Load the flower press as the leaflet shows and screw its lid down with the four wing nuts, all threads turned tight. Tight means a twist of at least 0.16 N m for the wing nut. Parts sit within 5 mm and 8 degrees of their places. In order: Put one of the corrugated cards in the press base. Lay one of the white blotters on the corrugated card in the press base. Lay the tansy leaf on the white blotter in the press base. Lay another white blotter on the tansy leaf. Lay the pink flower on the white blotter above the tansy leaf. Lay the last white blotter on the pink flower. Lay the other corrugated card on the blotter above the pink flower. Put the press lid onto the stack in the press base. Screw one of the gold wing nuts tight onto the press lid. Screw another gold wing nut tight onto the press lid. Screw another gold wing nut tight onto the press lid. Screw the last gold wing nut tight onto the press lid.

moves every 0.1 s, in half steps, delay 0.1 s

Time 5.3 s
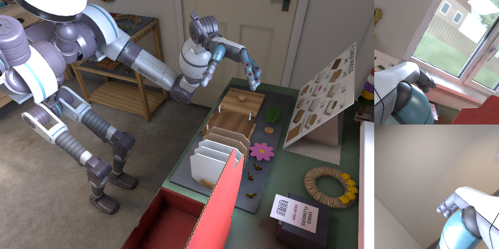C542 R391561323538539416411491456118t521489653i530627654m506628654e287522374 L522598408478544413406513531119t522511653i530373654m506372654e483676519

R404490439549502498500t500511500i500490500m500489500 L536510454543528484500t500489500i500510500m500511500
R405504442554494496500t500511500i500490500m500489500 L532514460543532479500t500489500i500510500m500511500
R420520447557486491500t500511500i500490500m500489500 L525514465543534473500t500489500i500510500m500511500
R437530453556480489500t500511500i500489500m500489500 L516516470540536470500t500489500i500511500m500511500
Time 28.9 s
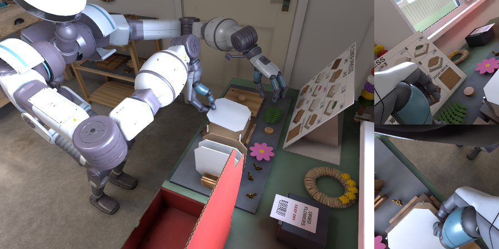C542 R516651447578559478442581511000t526571644i530585656m506583655e433614368 L572653463518596480439526575046t522475653i530409655m506409655e492630591

R501530497
R501532497
R500530500
R500528500
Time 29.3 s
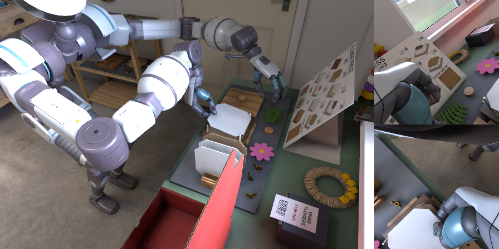C542 R516657447577559476442581510000t526571644i530585656m506583655e434617369 L572653463518596480439526575046t522475653i530409655m506409655e492630591

R500522500
R500514500
hold
hold
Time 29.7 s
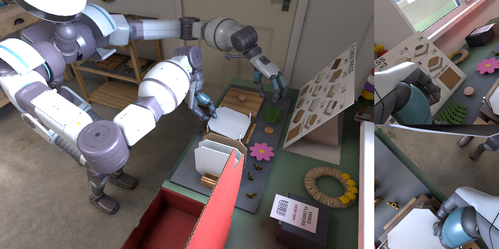C542 R516661447577559476442581510000t526571644i530585656m506583655e433619369 L572653463518596480439526575046t522475653i530409655m506409655e492630591

hold
R500500500501500502500t500501499i500495499m500498499 Lt500504501i500496500m500496500
R500500500501500504500t499500500i500499500m500499500 Lt500507501i500493500m500493500
R502500499501500504500t500499500i500501500m500501500 L500502500t500510500i500490500m500490500
R502500499501500504500m500501500 Lt500511500i500489500m500489500
R502500499502500506500t500499500i500501500m500501500 Lt500512500i500488500m500489500
